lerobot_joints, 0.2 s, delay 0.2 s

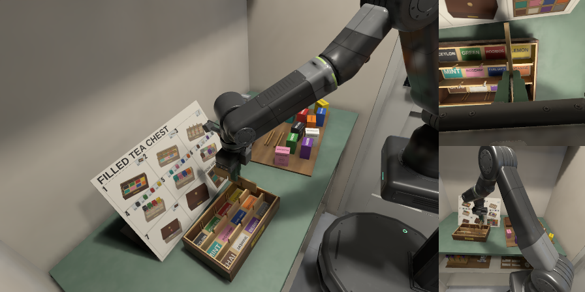R joints -39 50 66 -2 63 48, 576 325 144, 4 -1 -100, -14 -99 1, 4. Torso joints 473. Base. Camera 348 755 667, 41 -65 -64, -89 -45 -11
{"j1.pos": -39.0, "j2.pos": 49.8, "j3.pos": 66.2, "j4.pos": -2.2, "j5.pos": 62.5, "j6.pos": 48.1, "grip.pos": 4, "t1.pos": 472.7, "forward.pos": 0.0, "left.pos": 0.0, "turn_left.pos": 0.0}

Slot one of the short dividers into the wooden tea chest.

{"j1.pos": -47.3, "j2.pos": 58.4, "j3.pos": 52.2, "j4.pos": -2.7, "j5.pos": 67.9, "j6.pos": 58.0, "grip.pos": 0, "t1.pos": 472.7, "forward.pos": 0.1, "left.pos": -0.1, "turn_left.pos": 0.0}
